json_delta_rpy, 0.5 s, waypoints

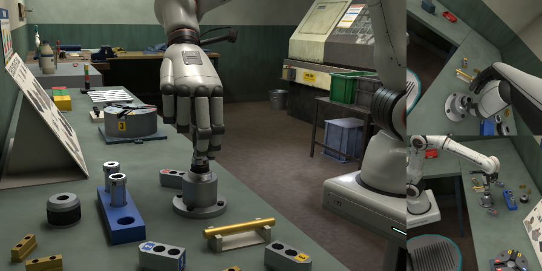R 516 -129 132, 1 0 -100, 33 94 0, 36, tips 22 38 177, 34 95 178, 9 95 178, -14 57 94, -30 56 84. Camera 918 501 364, -52 -81 -27, -84 54 1

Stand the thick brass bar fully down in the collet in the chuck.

{"arm": {"position": {"x": 15.9, "y": 77.6, "z": 9.7}, "rotation": {"roll": 1.3, "pitch": 4.5, "yaw": 5.0}, "grip": 0.23, "thumb": {"thumb_x": 0.1, "thumb_y": 1.8, "thumb_z": 0.0}, "index": {"index_x": 0.0, "index_y": -2.1, "index_z": 0.5}, "middle": {"middle_x": 0.0, "middle_y": -1.1, "middle_z": 0.5}, "ring": {"ring_x": 0.0, "ring_y": -0.1, "ring_z": 0.3}, "little": {"little_x": 0.4, "little_y": 0.0, "little_z": -0.2}}}
